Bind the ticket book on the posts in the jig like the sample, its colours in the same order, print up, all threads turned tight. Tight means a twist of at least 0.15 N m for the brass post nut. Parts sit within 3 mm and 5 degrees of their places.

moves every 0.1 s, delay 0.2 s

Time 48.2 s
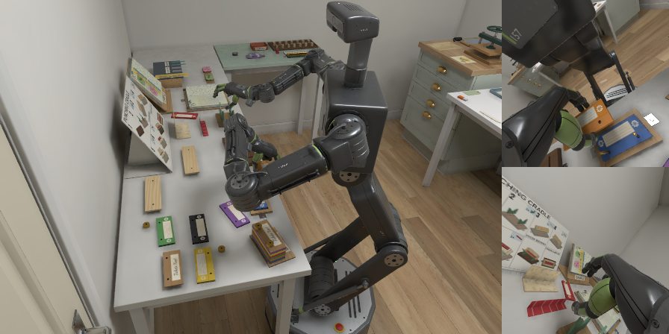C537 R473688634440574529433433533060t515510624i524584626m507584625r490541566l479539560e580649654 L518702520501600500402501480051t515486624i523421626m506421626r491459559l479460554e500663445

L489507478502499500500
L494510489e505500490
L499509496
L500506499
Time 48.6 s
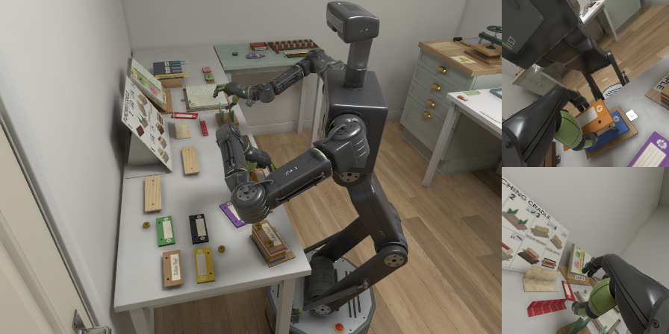C537 R473688633440574529433433533060t515510624i524584626m507584625r490541566l479539560e580649654 L512704509501600505403502478051t515486624i523421626m506421626r491459559l479460554e504663434

hold
L501500499
hold
hold
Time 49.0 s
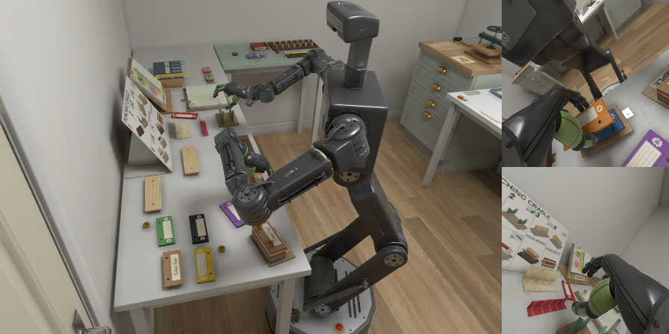C537 R473688634440574529433433533060t515510624i524584626m507584625r490541566l479539560e580648654 L512708509501600504403502477051t515486624i523421626m506421626r491459559l479460554e505664433

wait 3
L501501499
L500504499501501500500
L500504500
L500503500
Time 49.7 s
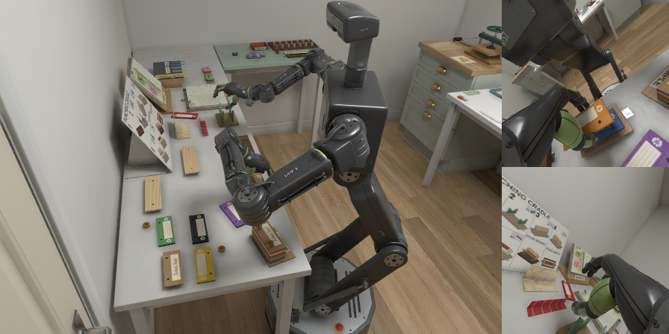C537 R473688633440574529433433533060t515510624i524584626m507584625r490541566l479539560e580648654 L512708509501600504403502477051t515486624i523421626m506421626r491459559l479460554e505664433

L501503499
L501503499
L501503499
L501503499
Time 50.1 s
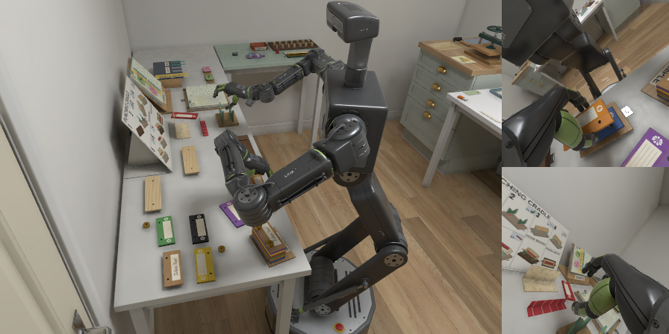C537 R473688633440574529433433533060t515510624i524584626m507584625r490541566l479539560e580648654 L511710509501600505402502478051t515486624i523421626m506421626r491459559l479460554e505665434

hold
hold
hold
hold
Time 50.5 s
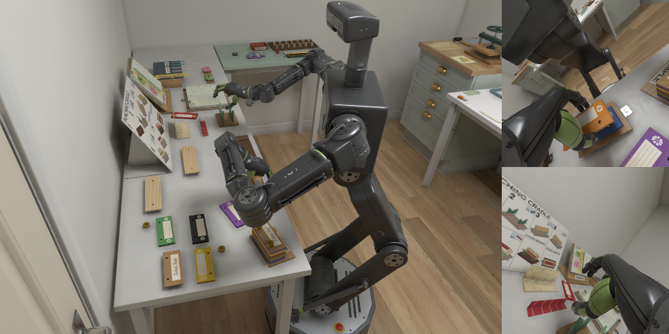C537 R473688633440574529433433533060t515510624i524584626m507584625r490541566l479539560e580648654 L511711509501600505402502478051t515486624i523421626m506421626r491459559l479460554e505665434

hold
hold
hold
L501499498
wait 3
L502502499499500504500
